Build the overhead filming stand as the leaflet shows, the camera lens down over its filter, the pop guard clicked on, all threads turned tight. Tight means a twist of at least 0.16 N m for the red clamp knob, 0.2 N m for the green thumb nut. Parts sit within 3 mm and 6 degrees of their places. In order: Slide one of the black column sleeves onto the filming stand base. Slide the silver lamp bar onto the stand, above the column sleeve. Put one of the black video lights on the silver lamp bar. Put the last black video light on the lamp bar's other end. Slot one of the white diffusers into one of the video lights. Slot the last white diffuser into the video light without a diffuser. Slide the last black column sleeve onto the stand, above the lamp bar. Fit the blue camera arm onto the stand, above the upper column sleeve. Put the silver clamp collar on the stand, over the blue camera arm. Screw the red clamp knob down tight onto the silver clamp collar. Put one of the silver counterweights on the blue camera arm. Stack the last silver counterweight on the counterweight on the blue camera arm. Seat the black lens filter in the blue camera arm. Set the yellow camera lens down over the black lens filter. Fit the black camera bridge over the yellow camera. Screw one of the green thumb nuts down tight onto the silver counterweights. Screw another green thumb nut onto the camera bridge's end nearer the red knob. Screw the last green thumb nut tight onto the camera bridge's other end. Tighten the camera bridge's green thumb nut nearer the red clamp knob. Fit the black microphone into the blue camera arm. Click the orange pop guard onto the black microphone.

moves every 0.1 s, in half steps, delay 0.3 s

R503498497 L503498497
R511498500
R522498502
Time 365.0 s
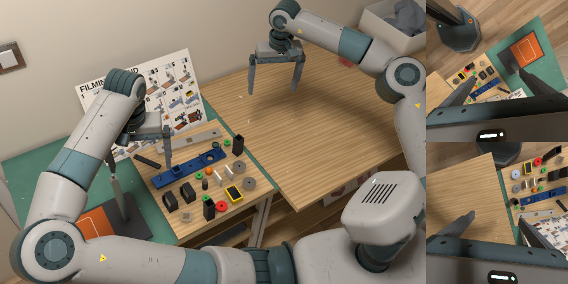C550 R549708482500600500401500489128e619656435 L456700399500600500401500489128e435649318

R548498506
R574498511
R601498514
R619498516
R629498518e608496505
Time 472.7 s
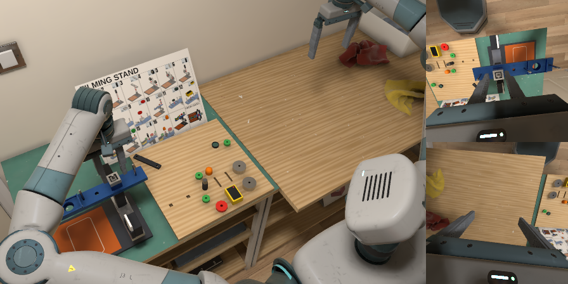C550 R598696517500600500411500455128e654651457 L437712404500600501416500445044e422662322

L609572513499466498500
L607584512499468498500e510504554
L605588513499468498500
L604590511499468498500
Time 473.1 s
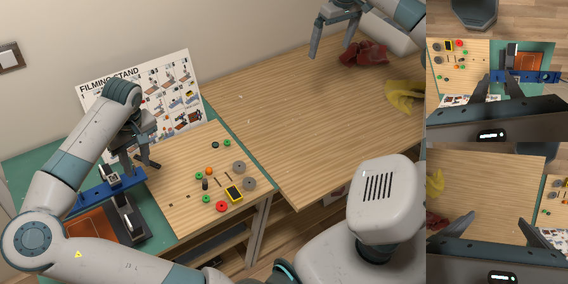C550 R598696517500600500410500455128e654651457 L456714406499600501429500430050e424660329

L602590512501470497500
L602592512501470497500
L600592513501470497500
L600592513501470497500e530520589
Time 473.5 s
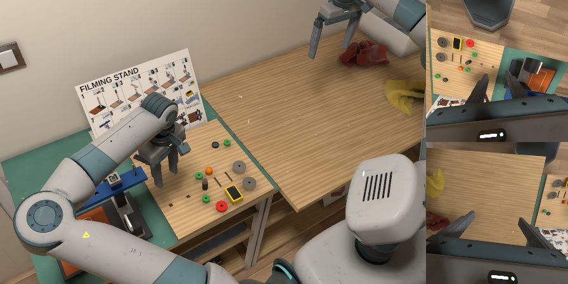C550 R598696517500600500411500455128e654651457 L474730409499600500444499417050e427661340

L600592511502470499500
L598590512502470499500
L593588509502472499500
L582580509501476497500
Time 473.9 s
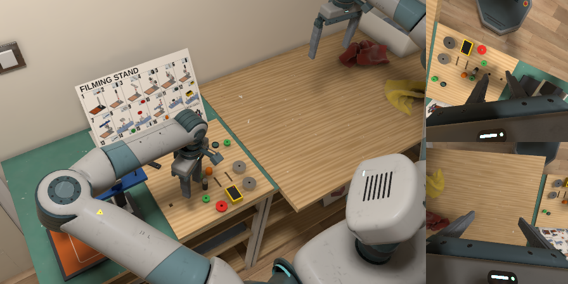C550 R598696517500600500411500455128e654651457 L491746411499600500460499409050e432664356

L562562505501482497500
L542540502501488497500
L522520500
hold
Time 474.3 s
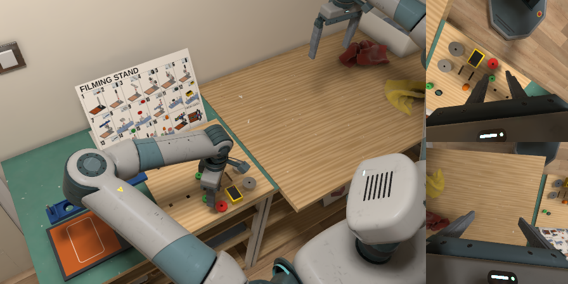C550 R598696517500600500411500455128e654651457 L507761413499600500475500403050e439669371

hold
hold
hold
L499498498500498500500
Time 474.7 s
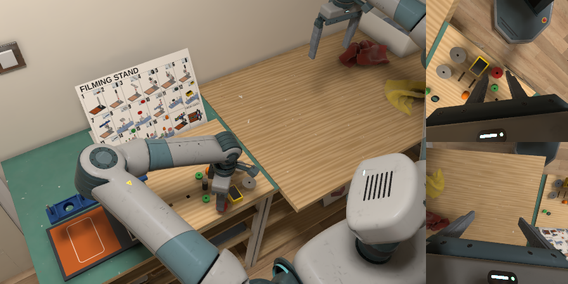C550 R598696517500600500411500455128e654651457 L511765414500600500479500402050e441671373

L499504498
L499512498
L499526498e504512509
L499538498e502520510
L498542496
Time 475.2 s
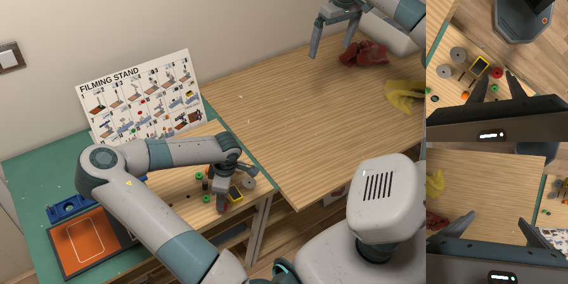C550 R598696517500600500410500455128e654651457 L511766414500600500480500402050e441672373

L500538496
L500526496
hold
L499504498
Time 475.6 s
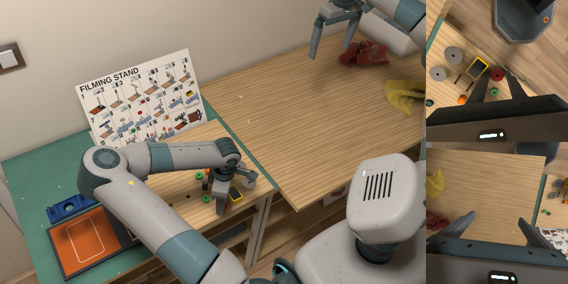C550 R598696517500600500410500455128e654651457 L511773414500600500480500402050e441675375

hold
L499500498500500500460
L499498498500500500460
L499498498500500500460
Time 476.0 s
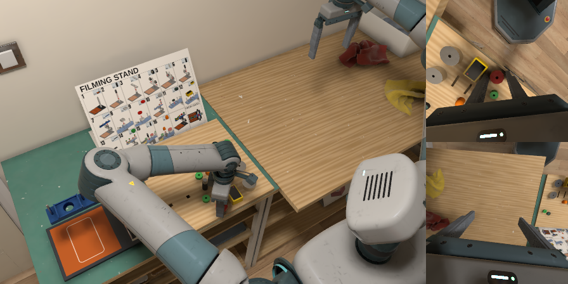C550 R598696517500600500411500455128e654651457 L511774414500600500480500402050e441677375

L499498498501500502490
L501498497501500502490
L501498497500500500490
hold
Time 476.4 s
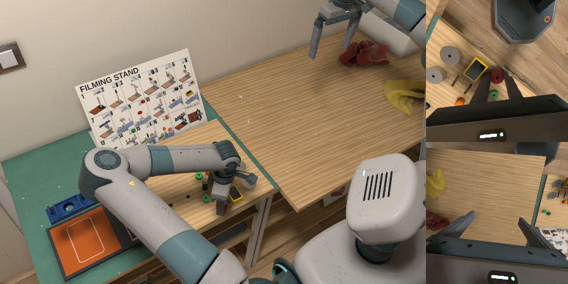C550 R598696517500600500411500455128e654651457 L511774414500600500480500402038e441677375

hold
hold
hold
hold
